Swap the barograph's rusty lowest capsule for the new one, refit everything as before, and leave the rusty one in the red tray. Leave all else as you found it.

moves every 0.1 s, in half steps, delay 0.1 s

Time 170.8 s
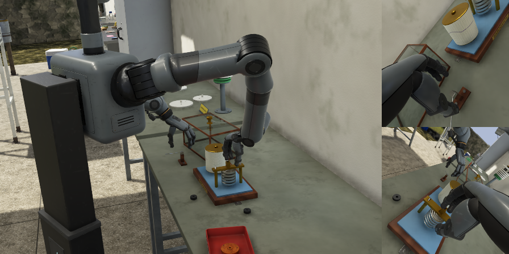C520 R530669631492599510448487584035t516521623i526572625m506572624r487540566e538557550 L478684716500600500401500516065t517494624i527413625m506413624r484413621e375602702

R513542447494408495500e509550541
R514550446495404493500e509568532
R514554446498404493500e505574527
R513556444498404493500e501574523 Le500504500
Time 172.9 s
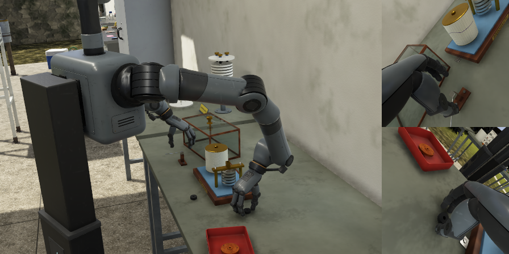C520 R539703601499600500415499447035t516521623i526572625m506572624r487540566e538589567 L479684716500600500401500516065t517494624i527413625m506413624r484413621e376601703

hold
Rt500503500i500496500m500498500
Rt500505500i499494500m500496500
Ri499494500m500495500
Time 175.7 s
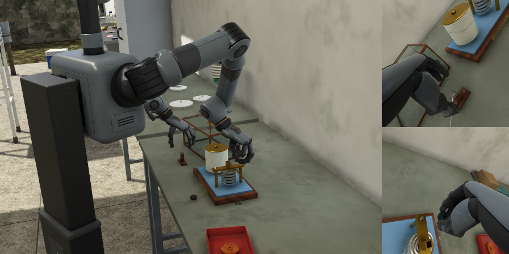C520 R538670637501600499594499467017t516529623i525562624m506563624r486542556e528553593 L478684716500600500401500516065t517494624i527413625m506413624r484413621e376601703

R500506535500436500500e505498488
R500522521501462499500
R499518510503484500500
R500506503501496501500
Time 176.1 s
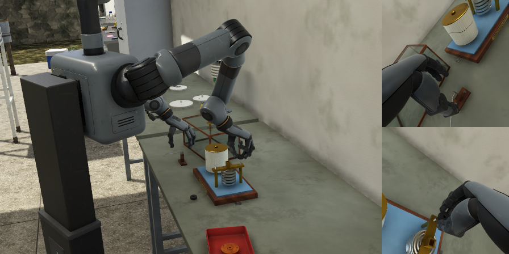C520 R538670645502600499599499517017t516529623i525562624m506563624r486542556e528552591 L478684716500600500401500516065t517494624i527413625m506413624r484413621e376601703

hold
hold
hold
hold
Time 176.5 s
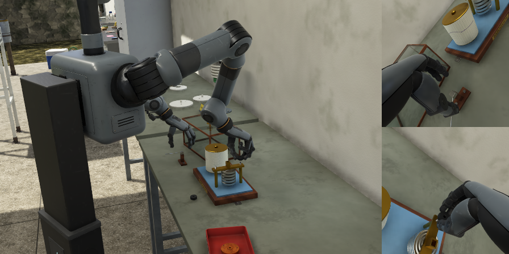C520 R538671646501600499598499519017t516529623i525562624m506563624r486542556e529552590 L478684716500600500401500516065t517494624i527413625m506413624r484413621e376601703

R500506500
R500510500501500501500
R500510500
R500510500
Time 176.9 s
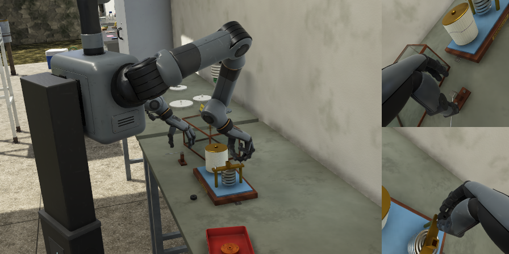C520 R538672646500600500598500518017t516529623i525562624m506563624r486542556e529553591 L478684716500600500401500516065t517494624i527413625m506413624r484413621e376601703

R499512499
R499512499
hold
hold
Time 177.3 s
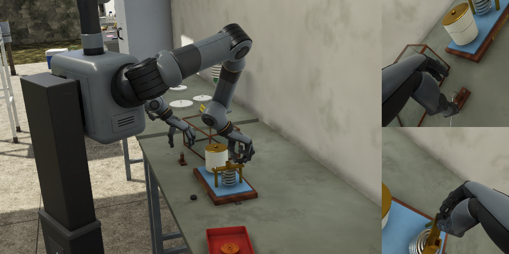C520 R538675646500600500598500519017t517529623i525562625m506563624r486542556e529555591 L478684716500600500401500516065t517494624i527413625m506413624r484413621e376601703

hold
R500502497500506500500
R500500497499514499500
R501500499499532499500
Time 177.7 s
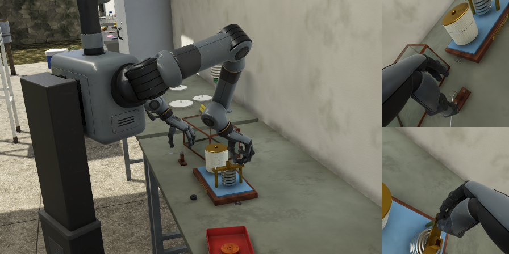C520 R538675646501600500599499517017t517529623i525562624m506562624r486542556e529555592 L478684716500600500401500516065t517494624i527413625m506413624r484413621e376601703

R501502499499552499500
R501500499500576500500t501519494r500501500
R503500497500598500500
R503502497500610500500
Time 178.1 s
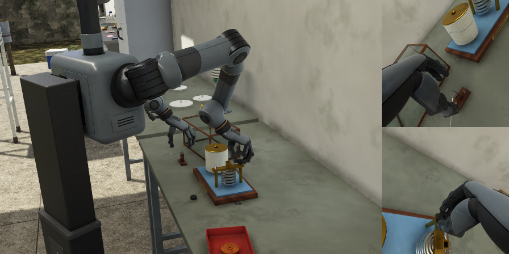C520 R538675646501600500598499479017t517529623i525562624m506562624r486542556e528560595 L478684716500600500401500516065t517494624i527413625m506413624r484413621e376601703

R503500497500610500500
R501500496500610500500
R501500496500610500500
R500500497501608501500
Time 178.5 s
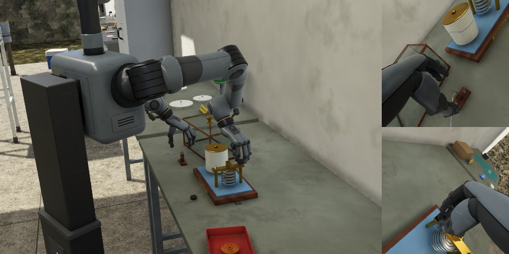C520 R538675645501600499549499413017t515529623i525562624m506562624r486543556e526573599 L478685717500600500401500516065t517494624i527413625m506413624r484413621e376601703

R498500496501610501500
R498500496500610500500
R497500497500608500500
R497500497501608499500
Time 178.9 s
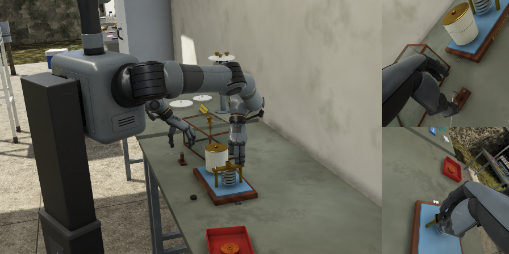C520 R538675645499600499468499405017t515528623i525561624m506562624r486543556e526585598 L479685716500600500401500516065t517494624i527413625m506413624r484413621e376601703

R497500497503608500500
R496500499503610500500t504520494e536508430
R497500500503610500500
R496500502501610501500
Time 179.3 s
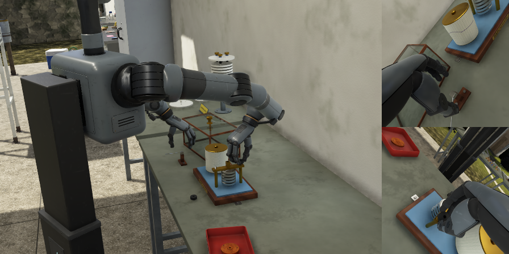C520 R538675645499600500409499459017t515528623i525561624m506562624r486543556e531590587 L479684716500600500401500516065t517494624i527413625m506413624r484413621e376601703

R496500502501610501500 L497500500
R497500503501610499500
R497500503501610499500m500493498e518476397
R497500503503612500500
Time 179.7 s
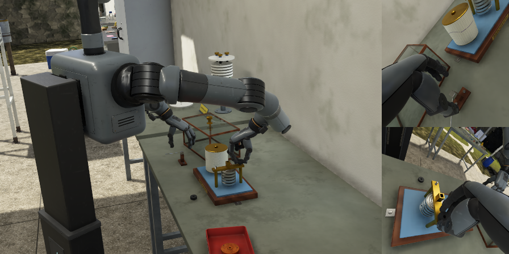C520 R538676645499600499408500540017t516528623i525561624m506562624r486543556e538589566 L478685716500600500401500516065t517494624i527413625m506413624r484413621e376601703

R497500503503610500500
R499500501503594500500 L501500501
R500500503501582499500
R497502503500574500500
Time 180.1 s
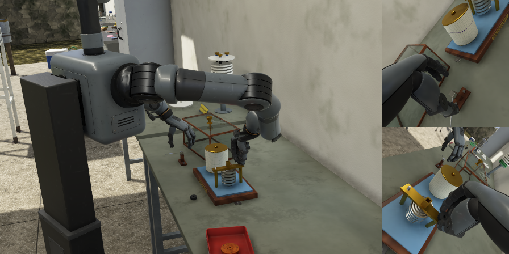C520 R538676645500600500465500594017t516528623i525561624m506562624r486543556e540581550 L478684716500600500401500516065t517494624i527413625m506413624r484413621e376601703

R497500503501564501500
R494500503501554501500
R497500503500552500500e479412600
R502498504500552500500e479444573
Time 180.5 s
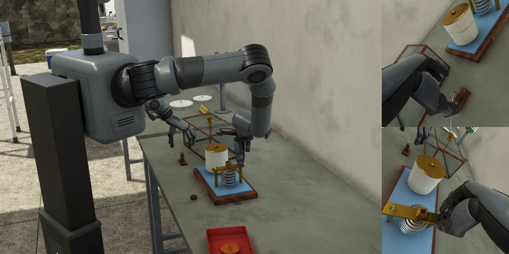C520 R538676645500600501513499599017t515528623i525561624m506563624r486543556e539562562 L479684716500600501401500516065t517494624i527413625m506413624r484413621e376601703

R502498504499560499500e487476545
R503500503499572499500e489490539
R503500503499580499500e494508530
R503500503499590499500e505538513
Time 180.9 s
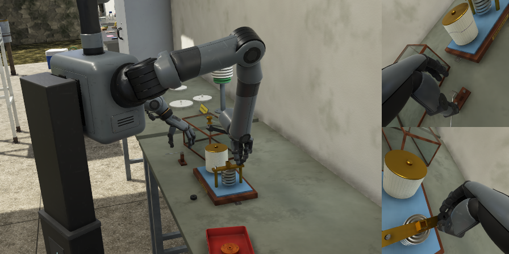C520 R538675646500600501557499582017t516528623i525561624m506562624r486543556e536555574 L478684716500600500401500516065t517494624i527413625m506413624r484413621e376601703

R501500501499602499500e511570502
R503500500499610499500e506580514
R504500498500610500500
R501500499500610500500
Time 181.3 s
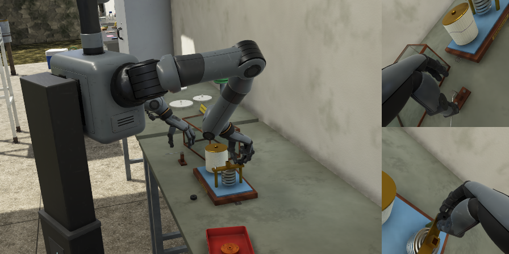C520 R538676646500600501598500521017t516528624i525561624m506562624r486543556e537567576 L478684716500600500401500516065t517494624i527413625m506413624r484413621e376601703

R501500499497604500500e479536556
R500500497497564500500
hold
hold
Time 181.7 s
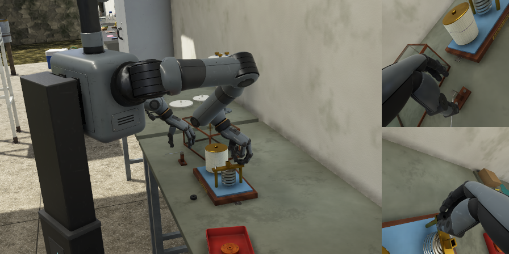C520 R538676646500600500589500454017t516528623i525561624m506562624r486543556e534575586 L478685717500600500401500516065t517494624i527413625m506413624r484413621e376601703

hold
R500498497500498500500t502516496i499492498m500495498
R500498497500494500500t501505499i500497499m500498499
R499498499500488500500t500499500i500501500m500501500
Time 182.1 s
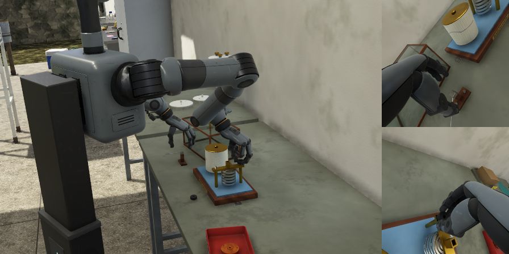C520 R538676646500600500588500453017t517528624i525562624m506562624r486543556e534575586 L478685716500600500401500516065t517494624i527413625m506413624r484413621e376601703

R499496499500482500500t500499500m500501500
R496490499500466500500t499498500i500502500m500502500
R497486500500448500500t499498500i500502500m500503500
R497488500501422501500t500495500i500505500m500506500r500499502e516464453
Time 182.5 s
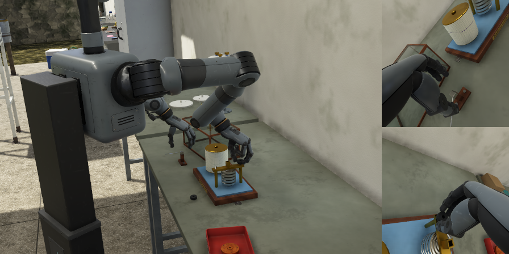C520 R538675646500600500594499467021t517526624i525564625m506563625r486543556e535573584 L479684716500600500401500516065t517494624i527413625m506413624r484413621e376601703

R499492499501400501500t500497500i501505500m500506500r500499505e517456440
R497494500500392500500t500499500r500499505e516468428 L499498499
R497496500500390500500t500501500r500499505e517490410
R500502497501392501500r500499505e510488420
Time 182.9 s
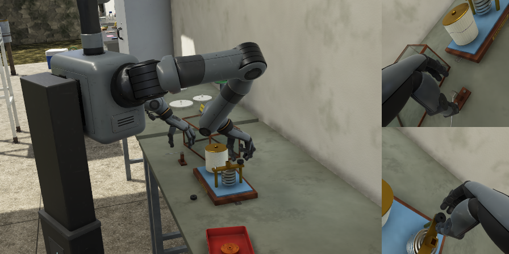C520 R538672646501600500594499535030t516522624i526569625m506570625r487542561e538566572 L478684716500600500401500516065t517494624i527413625m506413624r484413621e376601703

R501500496501390501500r500499504 L501500499
R500500500501390501500r500499503
R500500500501390501500
R503500497500388500500
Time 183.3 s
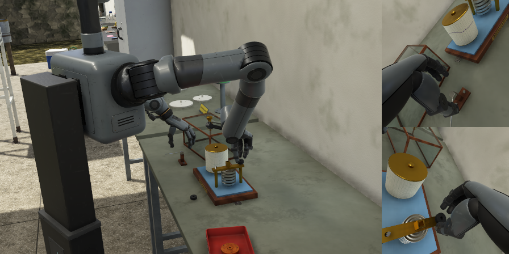C520 R537672646501600500538499593030t516523624i526570625m506570625r487541566e540564557 L478684716500600500401500516065t517494624i527413625m506413624r484413621e376601703

R504500496500390500500
R503502497499390501500
R503500500499390501500
R501498501499390501500
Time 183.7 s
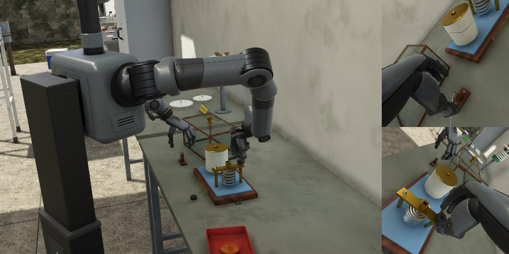C520 R538673645501600500456500590030t516523624i526570625m506570625r487540566e540568558 L478684716500600501401500516065t517494624i527413625m506413624r484413621e376601703

R501498501499390501500
R501500501499390501500
R500500503499390501500
R500500503499390499500 L500500500
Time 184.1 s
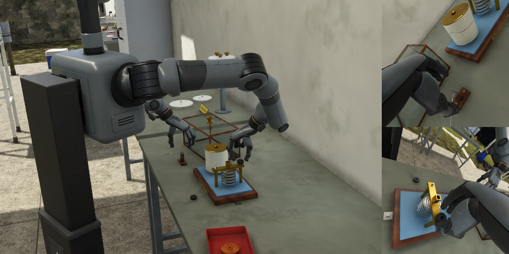C520 R538672645500600501404500528030t516523624i526570625m506570625r487540566e538575574 L478684716500600500401500516065t517494624i527413625m506413624r484413621e376601703

R500498503499390499500
R500498503499390499500
R499498504499390499500
R499498504499388499500e466498553
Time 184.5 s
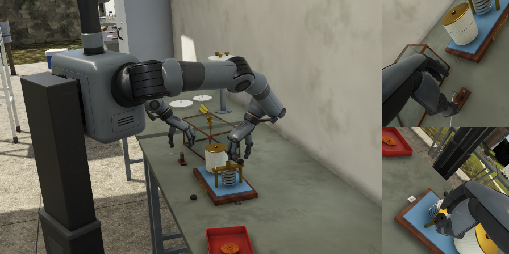C520 R538672645500600501414500448030t516523624i526570625m506570625r487540566e530580593 L478685716500600500401500516065t517494624i527413625m506413624r484413621e376601703

R499500501497390500500
R499500501499392499500
R499498501499388499500e489460517
R497498503499390499500
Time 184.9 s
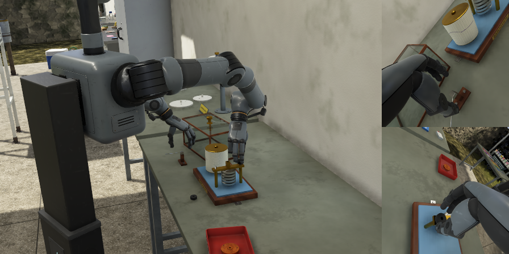C520 R538672645500600500481500402030t516523624i526570625m506570625r487540566e524576602 L478684716500600500401500516065t517494624i527413625m506413624r484413621e376601703

R497500503500392500500
R499500501500392500500
R497500500500390500500
R499504499499392499500e509456478
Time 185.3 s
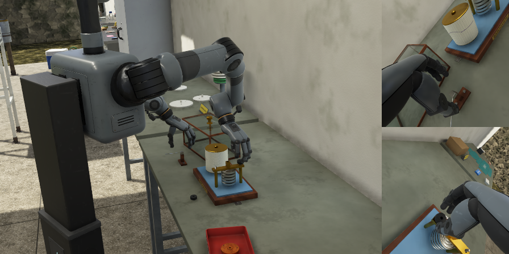C520 R538672646500600499560499420030t516523624i526570625m506570625r487540566e523565602 L478684716500600500401500516065t517494624i527413625m506413624r484413621e376601703

R499510499500392500500
R499512499500392500500e520474464
R499512499500398500500e526480453
R499508499500440500500e518494468
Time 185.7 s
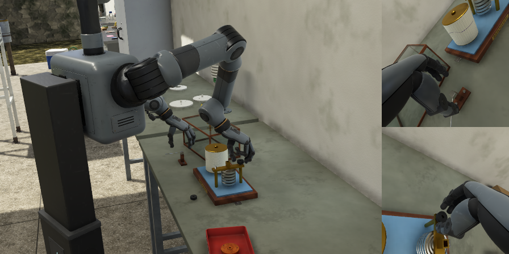C520 R538674646501600499600499491030t516523624i526570625m506570625r487540566e526556596 L478684716500600500401500516065t517494624i527413625m506413624r484413621e376601703

R500502500501480499500
R500500503
hold
hold
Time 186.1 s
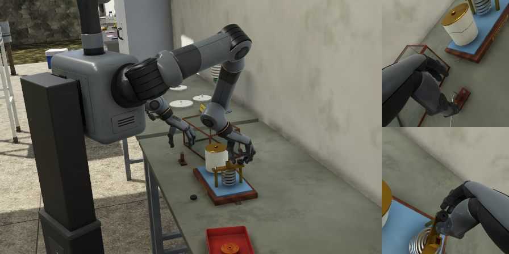C520 R538675646501600500598499519030t516523624i526570625m506570625r487540566e528555592 L479684716500600500401500516065t517494624i527413625m506413624r484413621e376601703

R501500499500500500500
Rt500506500i500495500m500495500
R504500498500502500500
R504500501500504500500t500506500i500495500m500495500
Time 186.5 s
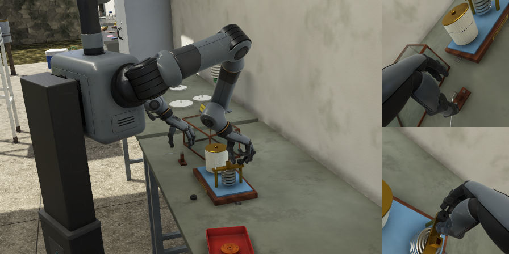C520 R538675646502600500598499519028t516524624i526569625m506569625r487540566e528555592 L478684716500600500401500516065t517494624i527413625m506413624r484413621e376601703

Rt500501500i500495500m500495500
R501500501500502500500i499495500m500495500
R501500499500502500500i500499500m500495500
R501500499500504500500t501508498i500498499m500499499
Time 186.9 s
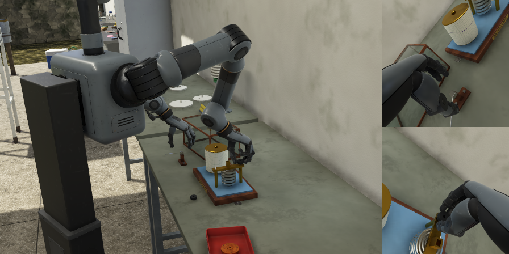C520 R538675646502600500599499517020t516526624i525563625m506563625r487540566e529555592 L478684716500600500401500516065t517494624i527413625m506413624r484413621e376601703

R500500500500508500500t502517496i500494498m500496498r500500498
R500500500500520500500t503524493i499490497m500493496r500500497
R501500499500534500500t503523493i499489497m500491496
R503500500500558500500t503523493r500500497
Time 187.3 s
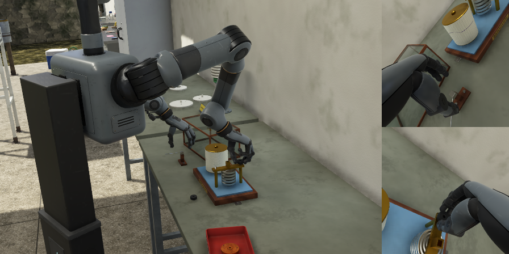C520 R538675646501600500600499509017t516529624i525563625m506562625r487540565e528556593 L478684716500600500401500516065t517494624i527413625m506413624r484413621e376601703

R504500498500586500500i499488496m500491496r500500497
R504500498500604500500i499489496
R503500497500612500500r500500497
R503500497500612500500
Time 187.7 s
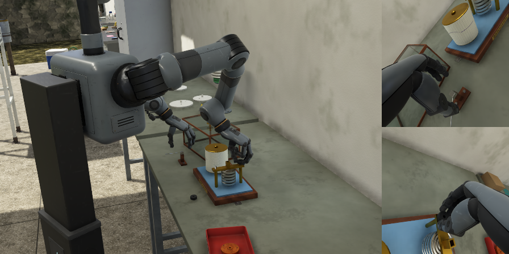C520 R538675646501600499588499452017t515529624i525562625m506562624r487540561e527565597 L478684716500600500401500516065t517494624i527413625m506413624r484413621e376601703

R501500496500610500500
R501500496500610500500t505523492r500501498
R500500497500612500500
R498500496500612500500
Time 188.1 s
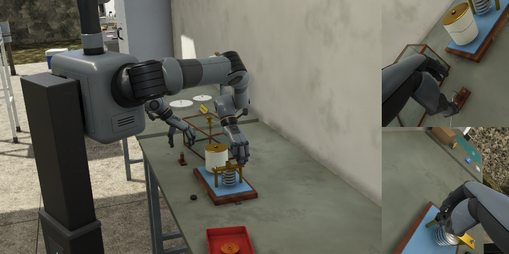C520 R538675645500600499522499403017t515529624i525562624m506562624r487541559e526578600 L478685716500600500401500516065t517494624i527413625m506413624r484413621e376601703

R498500496501610501500r500501499
R498500496501610501500
R498500496500610500500
R497500497500610500500
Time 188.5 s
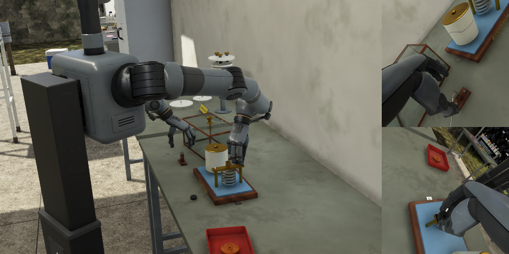C520 R538675645499600500442499418017t515529624i525562624m506562624r487542557e527588596 L479685716500600500401500516065t517494624i527413625m506413624r484413621e376601703

R497500497500612500500e537502423
R497500497501612501500
R497500497503612500500
R496500499503612500500
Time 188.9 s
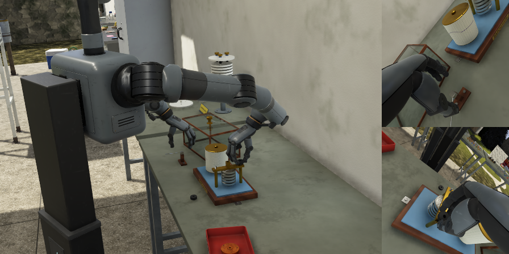C520 R538676645499600499401499488017t515529624i525562624m506562624r487542557e534590580 L479685716500600500401500516065t517494624i527413625m506413624r484413621e376601703

R497500500501612501500t506523493r500501499
R497500500501610501500
R497500500501612499500
R497498500503604500500
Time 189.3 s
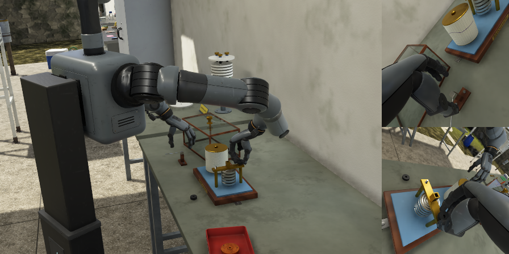C520 R538676645500600500425500566017t516529624i525563624m506562624r486543556e539587558 L479684716500600500401500516065t517494624i527413625m506413624r484413621e376601703

R497498500503590500500
R497500503501580501500
R494500503501568501500
R493500505501556501500
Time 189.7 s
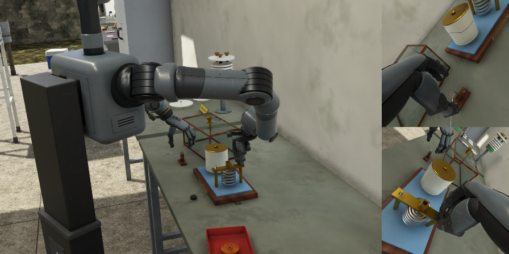C520 R538676645500600499485501599017t517529624i525563625m506562624r486543556e540576551 L478684716500600500401500516065t517494624i527413625m506413624r484413621e376601703

R493500505501550501500
R496498504501548499500e479422592
R499496504500550497500e482454562 L497500503
R499496504500562497500e485474546
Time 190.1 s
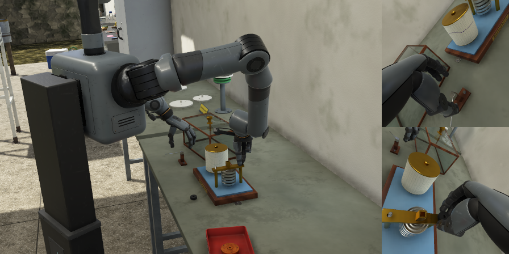C520 R538676646499600501525499597017t516529624i525562624m506562624r486543556e538558568 L479684716500600501401500516065t517494624i527413625m506413624r484413621e376601703

R500498503500576497500e490494537
R502498504500586497500e498518523 L499500501
R502498504499598499500e507554507
R501498501499606499500t503524492e510584501
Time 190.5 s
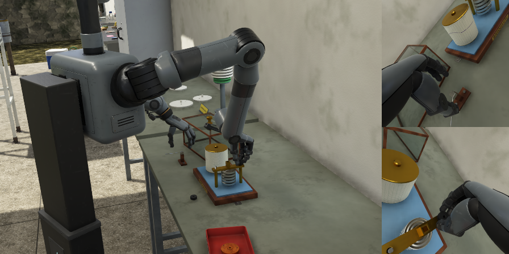C520 R538676646500600501572499569017t517528624i525562624m506561624r486543556e536557575 L478684716500600501401500516065t517494624i527413625m506413624r484413621e376601703

R503498500499610499500 L503502500
R503498500499612499500
R503498500497612497500
R501498499497594497500e481536548
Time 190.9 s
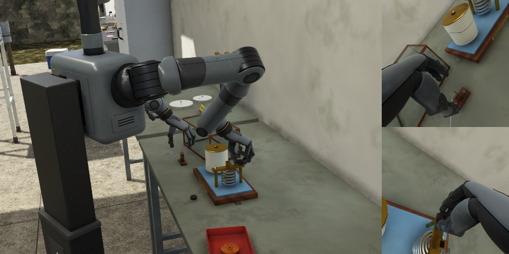C520 R538676646499600501600501495017t516528624i525562624m506561624r486543556e536571579 L478684716500600501401500516065t517494624i527413625m506413624r484413621e376601703

R501498499499550499500
hold
hold
hold
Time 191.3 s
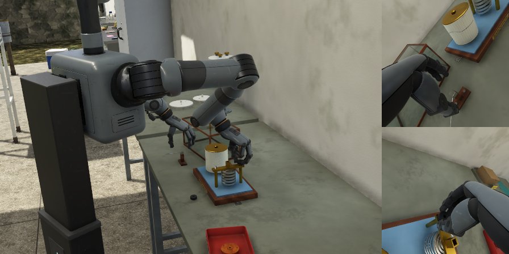C520 R538676646500600500588500452017t516529624i525562624m506562624r486543556e534576585 L478685716500600500401500516065t517494624i527413625m506413624r484413621e376601703

R501498499499498499500t503514496i500494498m500495498
R500496497500494500500t500502500i500499500m500499500
R500496497500488500500t500499500i500501500m500501500
R499494499500482500500t500499500i500501500m500501500
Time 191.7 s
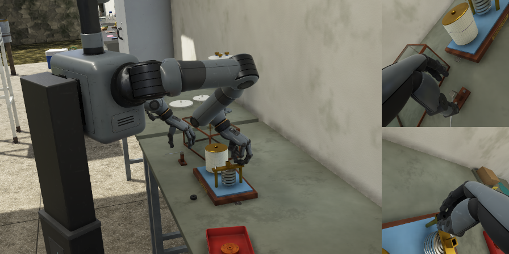C520 R538676646500600500589500454018t516528624i525563625m506562624r486543556e534576585 L478685716500600500401500516065t517494624i527413625m506413624r484413621e376601703

R499490499500466500500t500499500i500502500m500502500
R497488500500448500500t500498500i500502500m500503500e510472474
R497488500500424500500t500495499i501506500m500506500r500499503e512462463
R499490499500402500500t500497499i500505500r500498506e517462440
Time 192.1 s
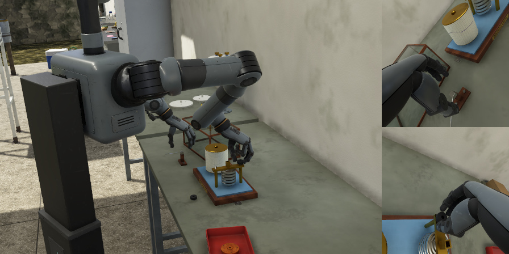C520 R538674646500600500598500478023t516526624i525565625m506565624r486543556e536572581 L478685716500600500401500516065t517494624i527413625m506413624r484413621e376601703

R498494496500392500500t501499499r500498507
R498498496501392501500r500498506e516486411
R499500499501390501500m500501500r500499505e509486422
R499500499501390501500
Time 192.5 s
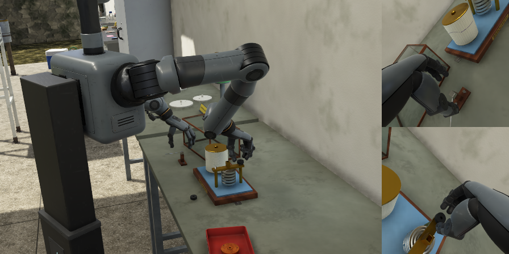C520 R538673646501600500585499553030t517523623i526570625m506570624r487541563e539566566 L478685716500600500401500516065t517494624i527413625m506413624r484413621e376601703

R500500500500390500500
R501502499500390500500
R501502499501390501500
R504500498500388503500
